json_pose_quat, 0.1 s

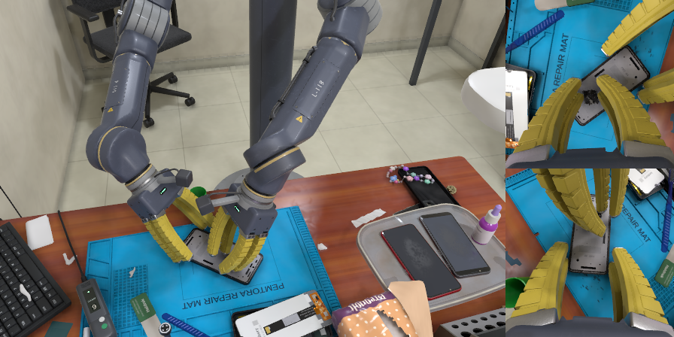R 791 -34 22, 18 62 -77, 96 -27 0, 71. L 826 30 23, 30 -34 -89, -75 -66 0, 24. Camera 1261 165 669, -73 -13 -67, -18 98 0
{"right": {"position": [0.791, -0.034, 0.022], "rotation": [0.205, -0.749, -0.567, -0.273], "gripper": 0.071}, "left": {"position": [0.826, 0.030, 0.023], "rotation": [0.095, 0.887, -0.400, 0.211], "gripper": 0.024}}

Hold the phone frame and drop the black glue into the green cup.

{"right": {"gripper": 0.068}, "left": {"position": [0.826, 0.030, 0.021], "rotation": [0.097, 0.886, -0.399, 0.213], "gripper": 0.014}}
